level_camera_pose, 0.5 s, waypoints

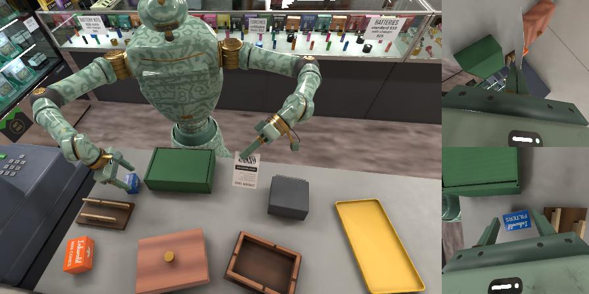R -374 691 434, 37 93 6, 7 3 -100, 69. L 35 571 428, -77 48 -41, -11 -74 -66, 0. Base. Camera 1601, -5 78 63, 100 6 0
R407673358537593506507503400069 L509643357423548459489426434000 B500500500

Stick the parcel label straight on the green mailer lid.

R424655363541591502497503400000 L480642364424549456491426433000
